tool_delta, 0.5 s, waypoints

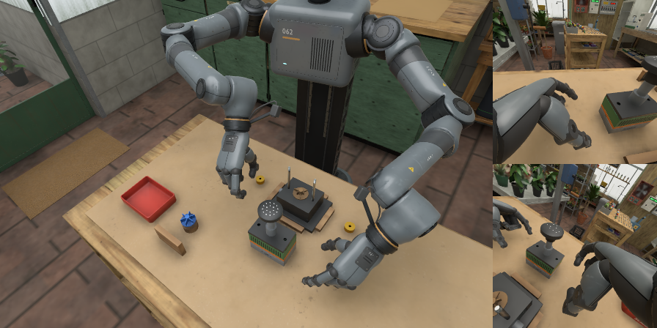R -48 581 486, 20 97 -12, -47 -2 -88, 28, tips 18 16 108, 27 77 109, 6 43 75, -13 40 67. L 104 653 310, -51 79 34, 48 -7 87, 51, tips 17 0 124, 28 -92 125, 6 -43 73, -13 -40 64. Base. Camera 1575, -6 72 69, 100 8 0

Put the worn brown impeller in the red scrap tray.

R543461470505475468499t499500500i500499499m500500500r500500500 L492499483500500500501t500501500i500501500m500499501r500500502 B500500500
